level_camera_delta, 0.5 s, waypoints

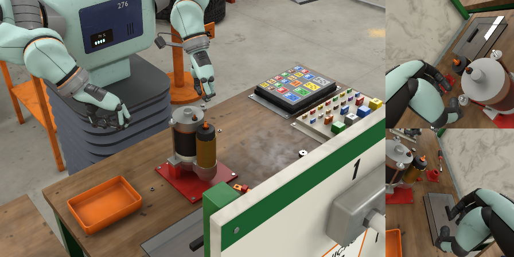R -185 543 727, 1 100 0, 98 0 -20, 8, tips 15 25 91, 15 54 92, 6 36 62. L 5 590 911, 0 100 0, -44 0 90, 6, tips 14 -26 91, 15 -52 91, 6 -37 62. Base. Camera 795, -2 60 80, 100 3 0

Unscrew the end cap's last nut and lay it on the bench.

R500500500500500500501t500500500i500500500m500500500 L500506499500595500499t500500500i500501500m500500499 B500500500
